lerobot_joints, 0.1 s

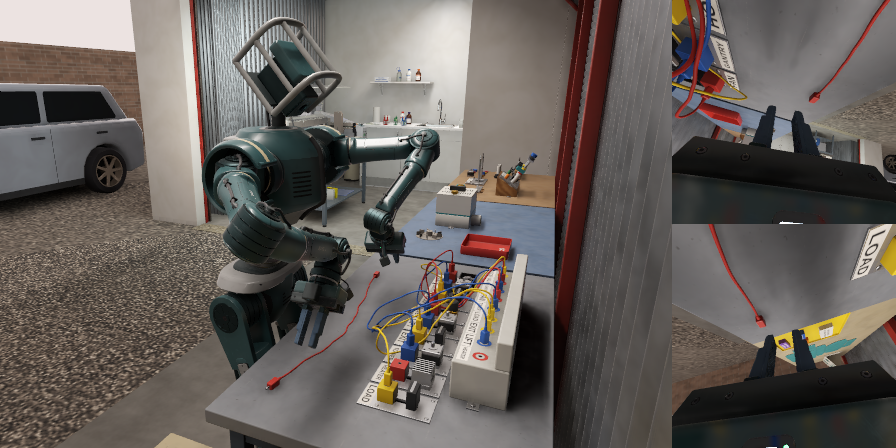R joints 83 52 -119 135 61 -110 6, 273 -320 89, 0 -65 -76, 99 -9 8, 24. L joints 99 16 -129 124 88 -95 22, 289 204 99, 0 67 -74, -99 -8 -7, 24. Torso joints 471. Base. Camera 695 -1114 603, -39 88 -28, 91 41 1
{"right_j1.pos": 83.1, "right_j2.pos": 51.9, "right_j3.pos": -119.3, "right_j4.pos": 134.8, "right_j5.pos": 60.5, "right_j6.pos": -109.9, "right_j7.pos": 6.1, "right_grip.pos": 22, "left_j1.pos": 99.0, "left_j2.pos": 16.0, "left_j3.pos": -129.5, "left_j4.pos": 123.5, "left_j5.pos": 88.5, "left_j6.pos": -95.1, "left_j7.pos": 21.8, "left_grip.pos": 22, "t1.pos": 470.6, "forward.pos": 0.0, "left.pos": 0.0, "turn_left.pos": 0.0}

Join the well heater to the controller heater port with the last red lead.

{"right_j1.pos": 78.9, "right_j2.pos": 47.1, "right_j3.pos": -124.3, "right_j4.pos": 133.0, "right_j5.pos": 58.2, "right_j6.pos": -114.2, "right_j7.pos": 8.8, "right_grip.pos": 22, "left_j1.pos": 92.9, "left_j2.pos": 10.9, "left_j3.pos": -134.0, "left_j4.pos": 123.3, "left_j5.pos": 87.7, "left_j6.pos": -97.4, "left_j7.pos": 25.7, "left_grip.pos": 22, "t1.pos": 471.5, "forward.pos": 0.0, "left.pos": 0.0, "turn_left.pos": 0.0}
